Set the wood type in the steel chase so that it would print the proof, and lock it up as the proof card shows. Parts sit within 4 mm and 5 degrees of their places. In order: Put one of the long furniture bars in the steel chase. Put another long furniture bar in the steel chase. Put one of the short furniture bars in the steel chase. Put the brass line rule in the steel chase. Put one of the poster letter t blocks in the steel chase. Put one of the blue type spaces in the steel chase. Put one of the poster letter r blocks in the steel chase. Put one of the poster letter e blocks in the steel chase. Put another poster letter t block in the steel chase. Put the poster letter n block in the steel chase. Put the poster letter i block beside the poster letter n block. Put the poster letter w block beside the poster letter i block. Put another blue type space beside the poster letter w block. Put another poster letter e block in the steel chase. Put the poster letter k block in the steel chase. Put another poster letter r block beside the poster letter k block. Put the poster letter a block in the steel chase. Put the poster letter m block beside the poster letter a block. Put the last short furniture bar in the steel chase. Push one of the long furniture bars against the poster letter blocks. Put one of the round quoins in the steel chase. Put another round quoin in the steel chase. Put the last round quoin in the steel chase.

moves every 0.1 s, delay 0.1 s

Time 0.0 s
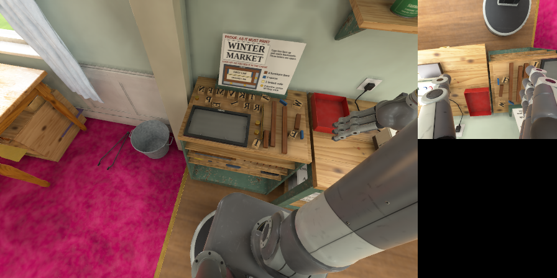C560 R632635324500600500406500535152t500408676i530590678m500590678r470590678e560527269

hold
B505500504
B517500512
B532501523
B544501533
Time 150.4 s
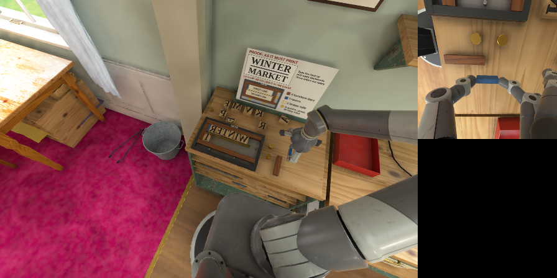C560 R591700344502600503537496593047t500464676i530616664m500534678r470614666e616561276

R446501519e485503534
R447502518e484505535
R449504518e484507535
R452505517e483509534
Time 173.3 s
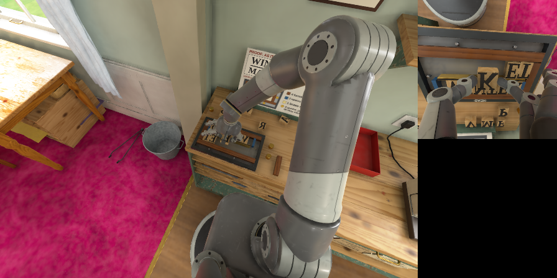C560 R518702363499599510407495537041t500467676i530616664m500531678r470619662e550550313

R499500499
hold
hold
R500504499
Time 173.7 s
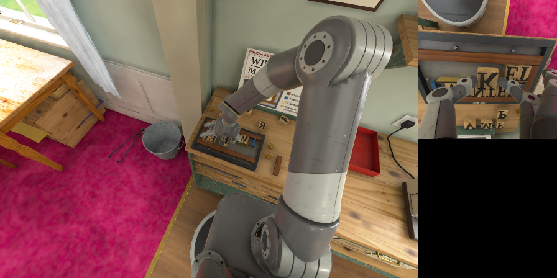C560 R518702363498600510407495537041t500467676i530616664m500531678r470619662e550550313

R500508499
R499509500
R500510501
R501511500
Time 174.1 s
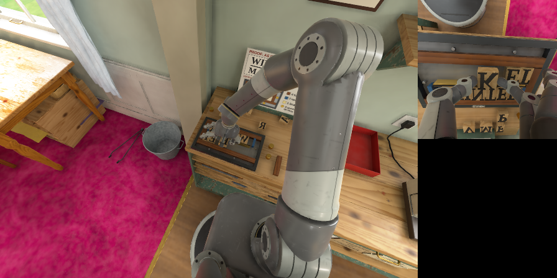C560 R518707362498600509407495537041t500467676i530616664m500531678r470619662e549552316

R501511500
R500509501
R500508500m500498500
Rt500501500m500499500
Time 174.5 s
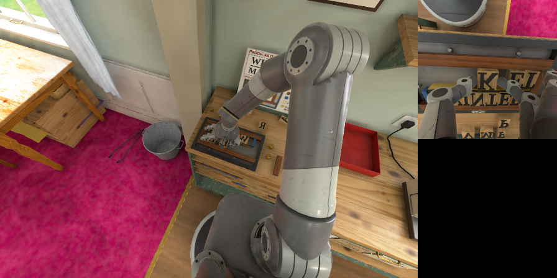C560 R518711362498600509407495537041t500467676i530616664m500531678r470619662e547555318

Rt500499500m500501500
Rt500497500m500502500
Rt500496500m500504500
hold
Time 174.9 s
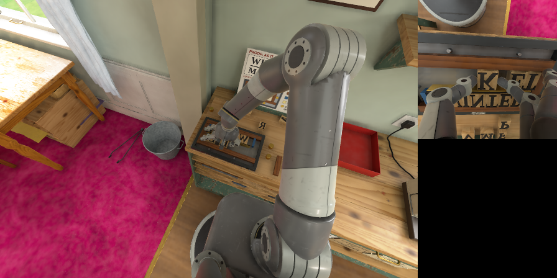C560 R518711362498600510407495537045t500464676i530616664m500532678r470619662e547555318

Rm500504500
Rm500504500
R500500500501500501500m500504500
R501498500503499506500m500504500
R502496499504499511500m500505501
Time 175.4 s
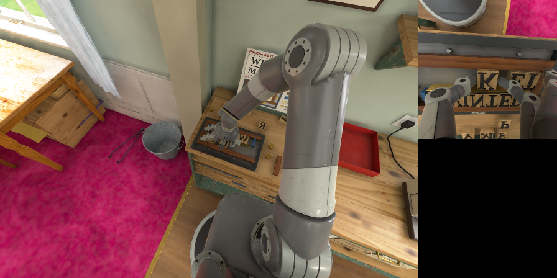C560 R518711362496599511407493536047t500463676i530616664m500534677r470619662e549554317

R503495498505499513500t500499500i500501500m500503501
R503496499505499513500i500505497m500500501r500503498
R496498501503499508500i500506495m500498500r500504496
R489499504i500506495r500504496
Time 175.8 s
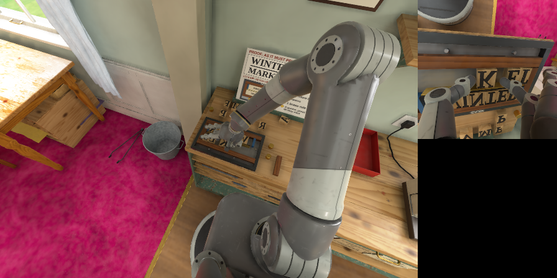C560 R518709362479596518410474534052t500462676i530619662m500537678r470620661e561554316

R484500506r500504496
R486500505
R491500504
R495500502
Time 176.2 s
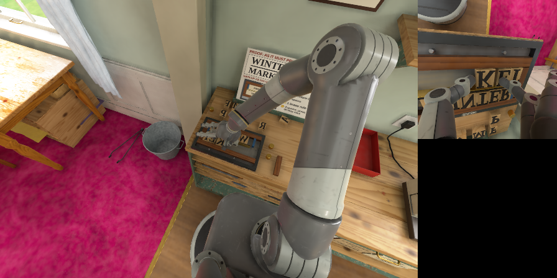C560 R512709364478596518410473533050t500462676i530624658m500536678r470620662e558555317

hold
hold
hold
R501495500
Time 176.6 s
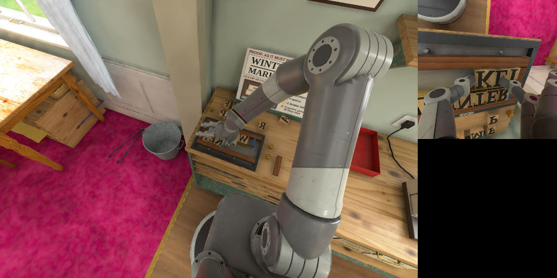C560 R511709365478596518410473533051t500462676i530624658m500536678r470620662e557555317

R502489499t500501500
R502485499
R503484500t500504500i500501499m500497500
R512487505499500499500t500502499i500499500m500496499r500504497
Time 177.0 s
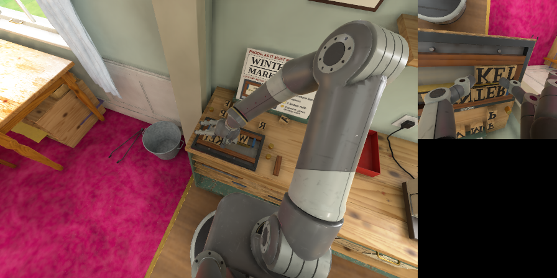C560 R512703365478596518410473533050t500462676i530624658m500536678r470620661e561552314

R523491511498500498500t500503500i500501499m500497500r500505495
R538494517497501498500i500500499m500497499r500503497
R549494521496501497500t500499500i500504497m500501500r500503497
R555495523495500496500t500501500i500505496m500500501
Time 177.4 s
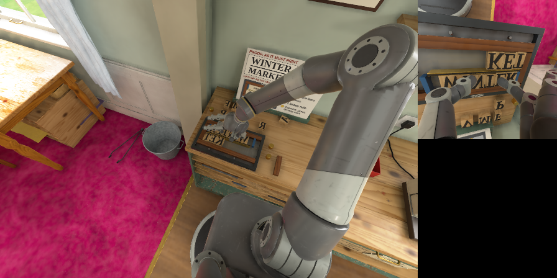C560 R531699373483598513409479535044t500465676i530621661m500532678r470624658e575554311

R556496524495500495500i500505496m500501501
R557498525496501495500t500501500i500503497
R557500525496501495500
R556502524496501495500
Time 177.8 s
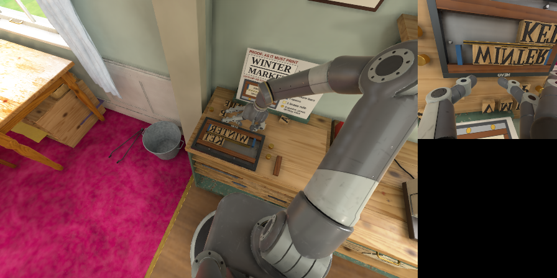C560 R557699383490599506408488537044t500465676i530622659m500533678r470625657e586561311

R551504522496500495500i500503497
R541505518497500496500
R529505513498500497500
R515503506
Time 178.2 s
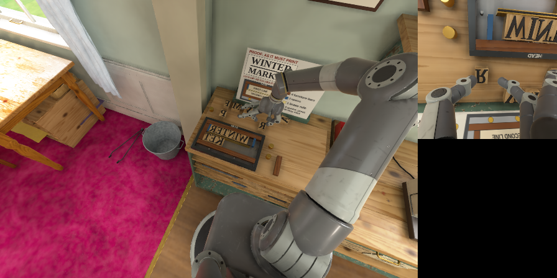C560 R572700390494600502407494537044t500465676i530622659m500533678r470625657e590568314

hold
R500500500500501499500
hold
hold
